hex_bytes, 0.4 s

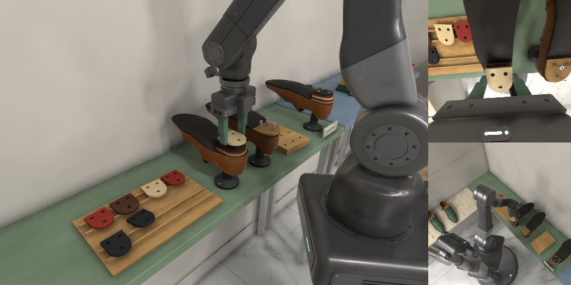R 46 359 652, 0 100 0, 71 0 70, 56. Camera 519, 0 50 86, 100 0 0

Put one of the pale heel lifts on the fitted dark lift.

81A80780C800800800944
